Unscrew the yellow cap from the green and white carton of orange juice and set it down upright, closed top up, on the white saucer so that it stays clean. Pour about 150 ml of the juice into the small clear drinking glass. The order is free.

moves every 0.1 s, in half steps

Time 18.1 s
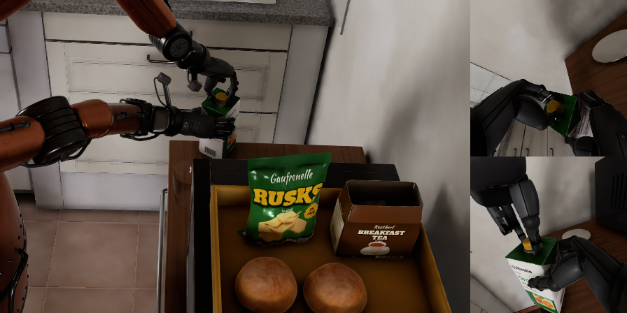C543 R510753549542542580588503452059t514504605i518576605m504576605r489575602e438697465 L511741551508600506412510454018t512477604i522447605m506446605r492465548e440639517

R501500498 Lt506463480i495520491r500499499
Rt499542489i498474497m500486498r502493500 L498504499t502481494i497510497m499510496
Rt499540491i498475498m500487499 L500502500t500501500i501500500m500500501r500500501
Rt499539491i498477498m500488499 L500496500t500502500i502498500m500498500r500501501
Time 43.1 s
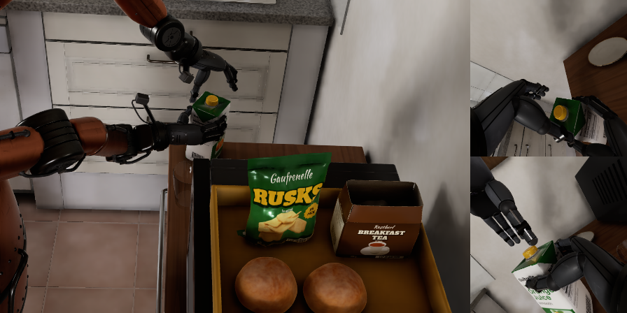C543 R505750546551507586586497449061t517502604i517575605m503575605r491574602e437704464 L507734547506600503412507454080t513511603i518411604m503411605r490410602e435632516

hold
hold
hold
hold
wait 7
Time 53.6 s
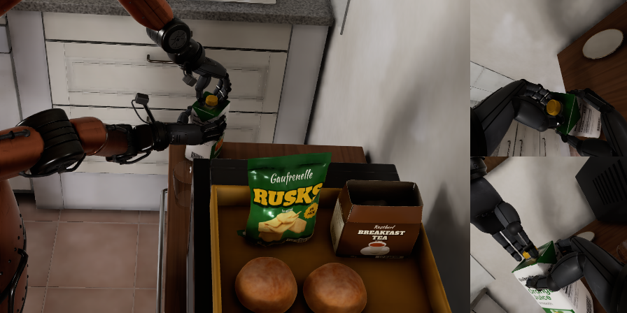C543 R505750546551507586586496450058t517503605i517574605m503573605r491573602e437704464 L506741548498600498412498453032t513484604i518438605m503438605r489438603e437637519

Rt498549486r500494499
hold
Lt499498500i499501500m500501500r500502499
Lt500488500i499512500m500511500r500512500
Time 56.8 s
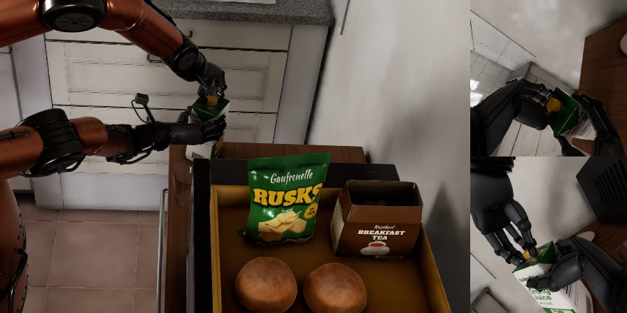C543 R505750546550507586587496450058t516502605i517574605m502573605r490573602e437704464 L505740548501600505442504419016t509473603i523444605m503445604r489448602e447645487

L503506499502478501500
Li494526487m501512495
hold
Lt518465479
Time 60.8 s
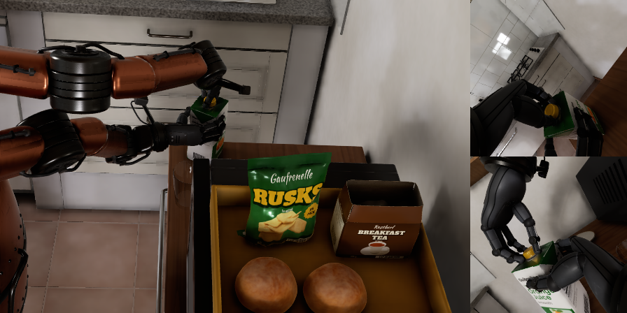C543 R505750546550507586587496450059t516502604i518574605m503573605r490574602e437703464 L508740548503600508489508401016t498478604i517452603m502445606r489448602e452672467

R504506500 Li500516492m501509499
hold
hold
Lt513484499
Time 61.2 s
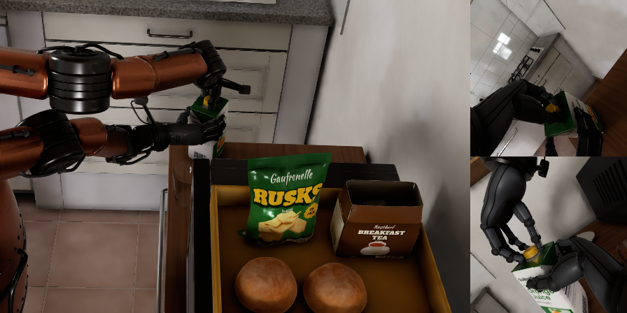C543 R505750546550507586587496450059t515502604i518573605m503573605r490573603e437704464 L508739548503600508490508401016t511479607i519455603m503445607r489448602e452672467

Lt508486499i498513493
Lt501490499
Lt500491499i496510494
Lt500494499i496505497m500507498
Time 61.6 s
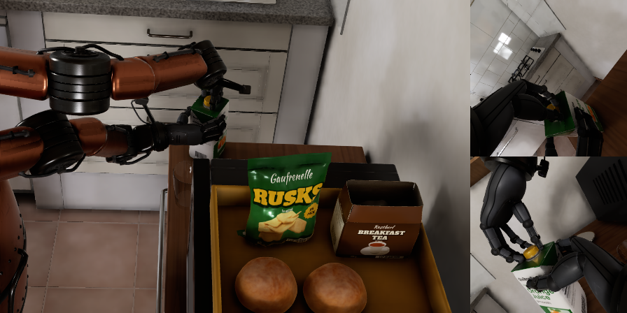C543 R505750546550507586586496450059t515502604i518573605m503573605r490573603e437704464 L508739548503600509490509401014t512479608i520458601m502446607r489448602e452672467

L497502496t501498500i499501499m500502500
L495492497t502500500i503501500m501499500r500499500
L496482498497500501500t502502500i503498500m501497500r500496500
L496476498t501505499i502497500m500495499r500494500
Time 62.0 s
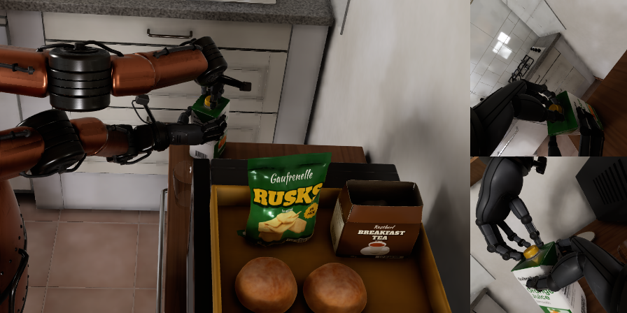C543 R505750546551507586586496450059t516502604i517574605m503573605r490573603e437704464 L507737548502600508490508401019t513481608i523456602m503443608r489446602e451670467

L496478498t500514496i502482502m500486497r500485500
L501486498t500509496i499480503m500490498r500489500
Lt499503498i496486503m500497499r500495500
L500498500t499497499
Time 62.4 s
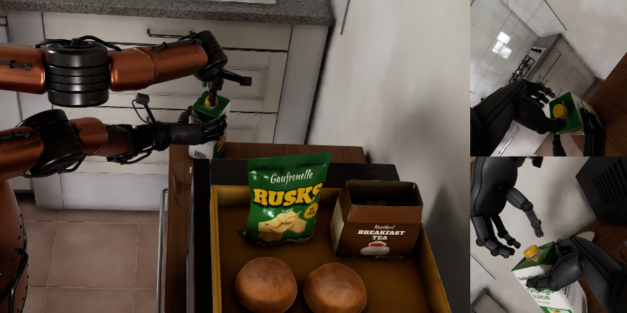C543 R505750546551507586586496450058t516503605i517574605m502573605r490573603e437704465 L507734548502600507490507401041t513489604i522437605m503434606r489435602e451668467

Li496500501
Lt500497500i497500500
hold
hold
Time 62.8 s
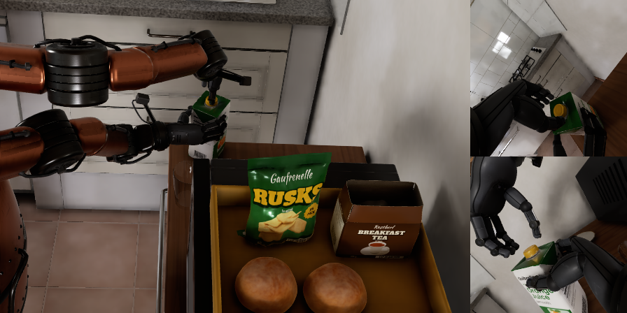C543 R505750546551507586586496450058t517503605i517574605m502573605r490573603e437704465 L507734548502600507490507401036t513486604i518437605m503436606r489436602e451668466

Li499498500
Lt500506501i500492501m501496500r501505498
Lt500515501i501484501m501488501r501517489
Lt500521499i502479499m502480500r502530470
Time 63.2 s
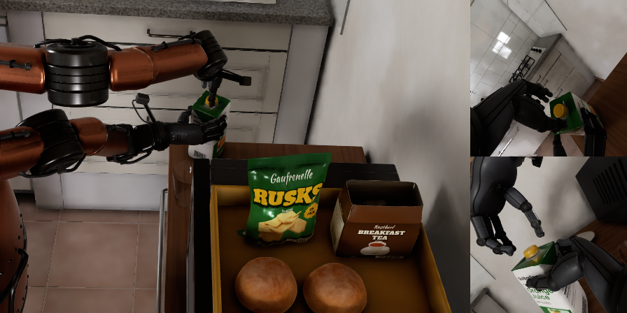C543 R505750546551507586586496450058t517503605i517574605m502573605r490573603e437704465 L507734548502600507490507401055t513495606i518425607m504428606r490448596e451668467

Lt500519498m502479499r502524463
Li501490498r501512466
Lr501501484
Lr500501494
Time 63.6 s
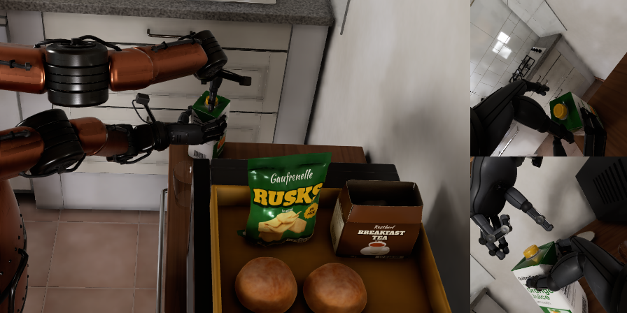C543 R505750546551507586586496450058t517503605i517574605m502573605r490573603e437704465 L507734548502600507490507401080t513510603i520411604m505411605r492466559e451668467

Lr500500497
hold
hold
L500500500500508500500t500489501i500514501m500512500
L500500500502516501500
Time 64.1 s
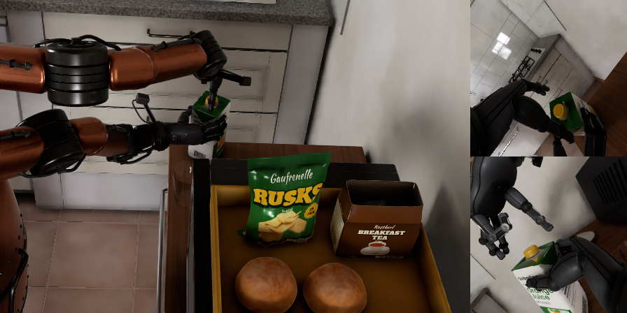C543 R505750546551507586586496450058t517503605i517574605m502573605r490573603e437704465 L507734548503600507488507401080t513508604i520415605m505413605r491466556e451667467

L498500499502526501500t500486501i500512500m500512500e495476502
L498498499502532501500t500489500i500510500m500512500
L498500499501536503500t500488500i500511500m500512500
L501500498501538503500t500499500i500501500m500502500
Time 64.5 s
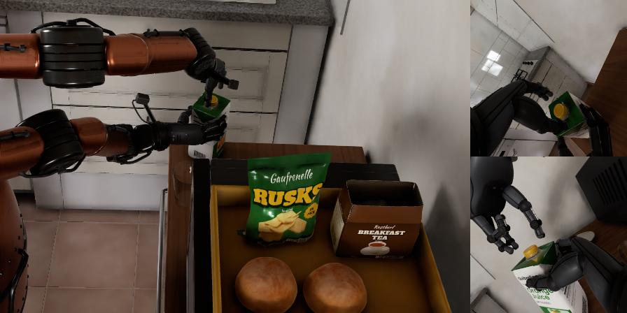C543 R505750546551507586586496450058t517503605i517574605m502573605r490573603e437704465 L507735548503600508466508406049t513492605i520431606m505430605r491466556e449659469

L500498500502536501500t500488499i500505499m500505499r500500498
L498498499502536501500t500497500i500503500m500504500r500500499
L498500499501536503500t500497500
Ri499474496m501486497r501495499 L498498499501538503500t501490498i500506499m500505499
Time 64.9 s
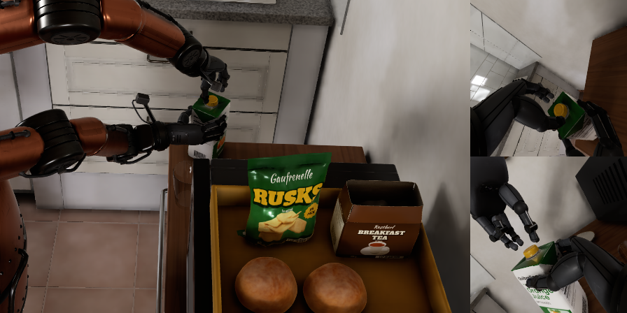C543 R505750546551507586586496450058t517503605i517574605m502573605r490573603e437704465 L507735548503600508442508419038t513486605i520435605m505435605r491466555e446645481

L500498500502538501500t502475494i499513498m500511497r500500498
L500498500502536501500t500501500i500499500m500500501r500500501
L498498499501536503500
Rt499550485r501494499 L498498499501536503500m500495502
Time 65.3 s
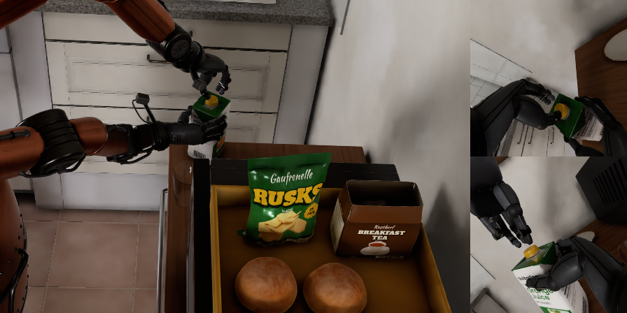C543 R505750546551507586586496450058t517503605i516574605m503573605r491573602e437704465 L506735548504600508421508439028t513479604i520439605m505438605r491466555e441635499

L500498500502536501500m500498500
L500498500502536501500
L500498500499530502500
Rt498545489i500477497m501488498 L499498502500520500500
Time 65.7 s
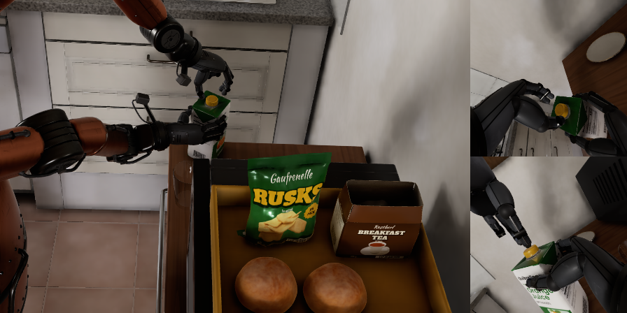C543 R505750546551507586586496450058t517503605i516574605m503573605r491573602e437704465 L506735548504600508408507461037t513485604i520436605m505436605r491466556e435632516

Rt497540491i500480498m501489498r501495500 L500498500500510500500
Rt496536494i500482499m501490499r501496500
Rt495534495i500484499m501491499
Rt495533495r500496500
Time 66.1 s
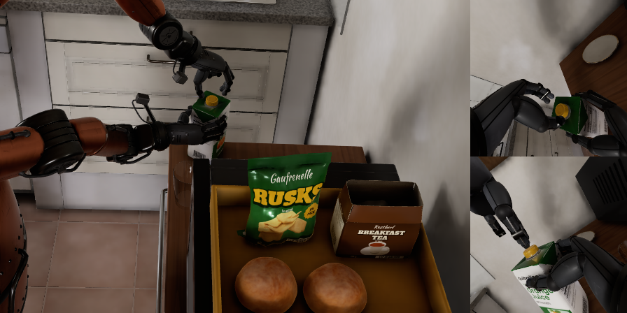C543 R505750546551507586586496450059t517502605i516574605m503574605r491573602e437704465 L506735548505600508407507465037t513485604i520436605m505436605r491466556e434632519

Rt498546488i500476497m501487497r500495500 L500502500
Rt499550485i500474496m500486497r500494500 L500508500
L500516500499500502500
L502522501
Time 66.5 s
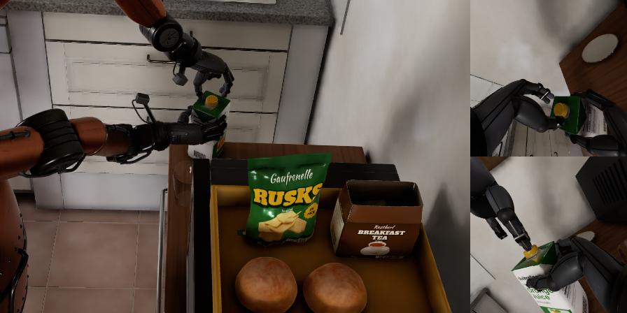C543 R505750546551507586586496450058t516503604i516574605m503574605r491573602e437704465 L506736548504600508407507465037t513485604i520436605m505436605r491466556e434633519

Rt498549486 L502524501
L500520500
L498512499
hold
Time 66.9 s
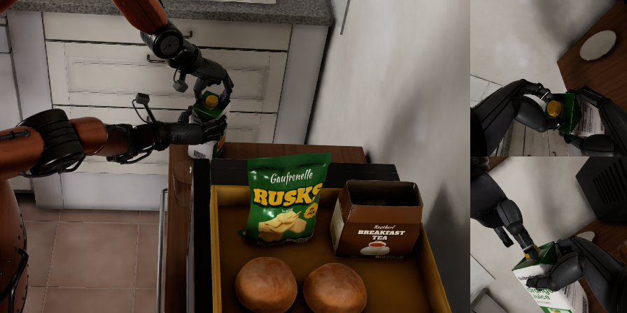C543 R505750546551507586586496450058t516503605i516574605m503574605r491573602e437704465 L506741548504600508407506465037t513486604i520436605m505436605r491466556e436636520

hold
hold
Rt498548487 Lt500493500i500506500m500506500
Lt500487500i500512500m500512500
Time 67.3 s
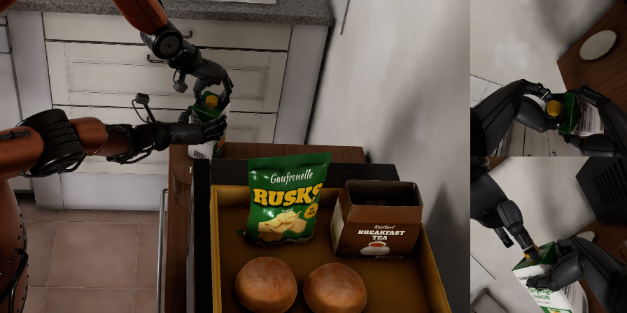C543 R505750546551507586586496450058t516503605i516574605m503574605r491573602e437704465 L506741548504600508407506465035t513485604i520437605m505437605r491466556e436636520

Li500512500m500512500
L502502501t500495499i500502499m500502499
Lt502482494i499506497m499507496r500500498
Lt504467484i498513494m499514492
